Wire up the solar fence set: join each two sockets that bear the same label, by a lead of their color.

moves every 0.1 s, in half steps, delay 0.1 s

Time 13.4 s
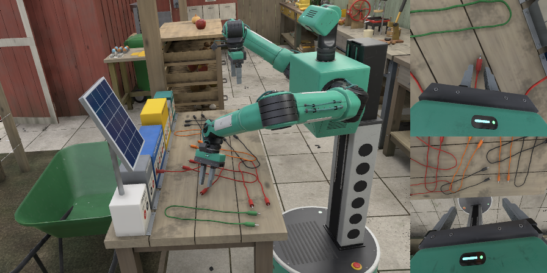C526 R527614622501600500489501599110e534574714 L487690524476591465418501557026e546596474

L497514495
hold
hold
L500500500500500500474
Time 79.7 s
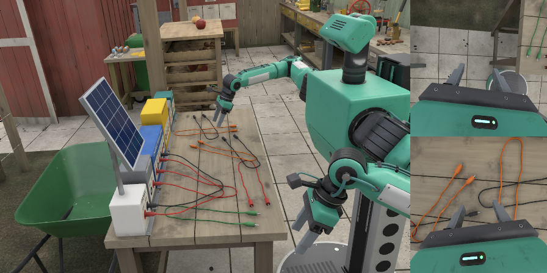C526 R501673638459590490478500597066e606622686 L543649404458591506514500599066e646631366

hold
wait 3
R501498498
hold
hold
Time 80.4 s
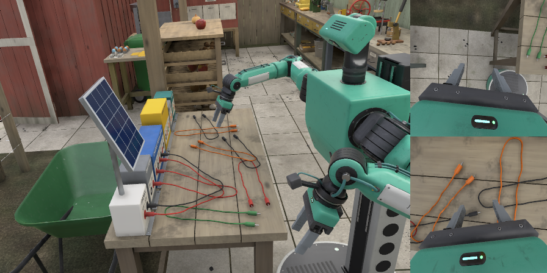C526 R501673638459591490478500597066e606621686 L543649404458591506514500599066e646632366

hold
R499522497500500500460
R493548496500498500460
R485570493502496501460
R481576494502496501477
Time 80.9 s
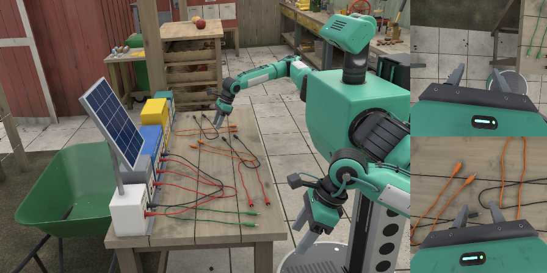C526 R500678638459591490477500597038e605621686 L543649404458591506514500599066e646632366

R481562494500498500500
R487540496
R494518498
R500506500
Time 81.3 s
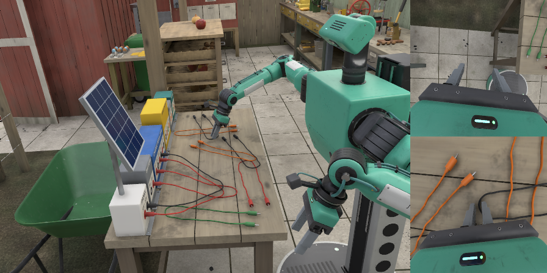C526 R496691636459591490476500597015e597620686 L543649404458591506514500599066e646632366

hold
R502498501500500500485
hold
hold
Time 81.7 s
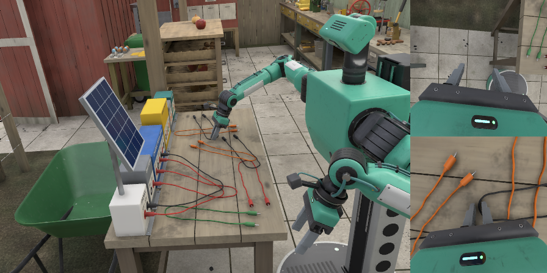C526 R496693636459591490476500597007e597620686 L543649404458591506514500599066e646632366

hold
hold
hold
R502478501
R500456500
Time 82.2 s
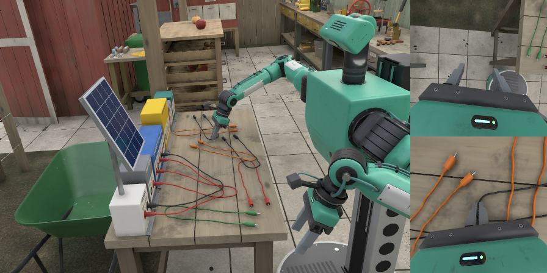C526 R496693636459591490476500597003e597620686 L543649404458591506514500599066e646632366

R500434506
R498420512
R496414520
R492414525
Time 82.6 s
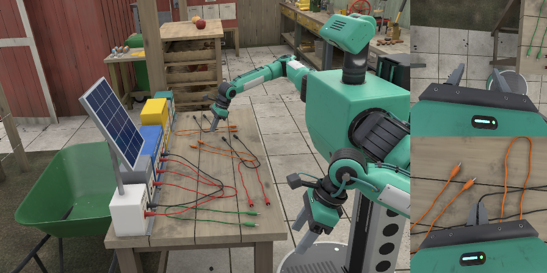C526 R495680638459591490476500597003e600620686 L543649404458591506514500599066e646632366

R491416527
R491416527
R493414529e492506499 Le500500500
R493414529500502500500
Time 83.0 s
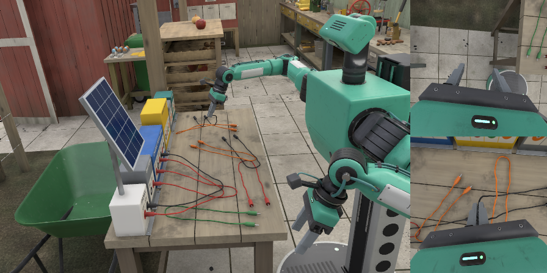C526 R493662643459591490475500597003e601620686 L543649404458591506514500599066e646632366

R491414528
R491416527
R493414527
R493416527
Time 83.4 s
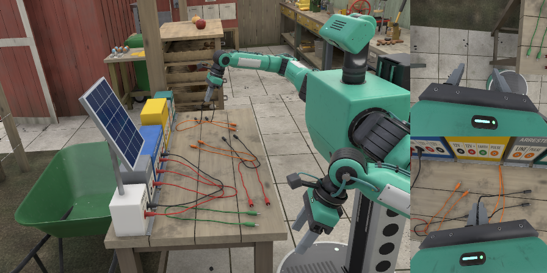C526 R491644649459591489476501597003e597620686 L543649404458591506514500599066e646632366

R493416527
R493414527
R492414525
R493414521
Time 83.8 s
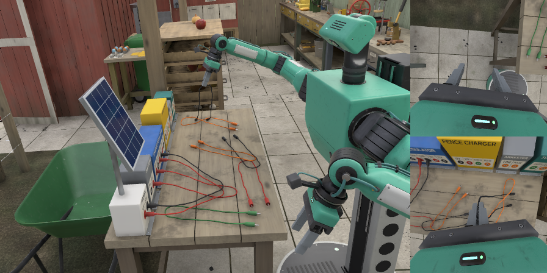C526 R490626655459591489476501597003e592617685 L543649404458591506514500599066e646632366

R496412518
R497410516
R498410512e456468488
R499410508e458462486
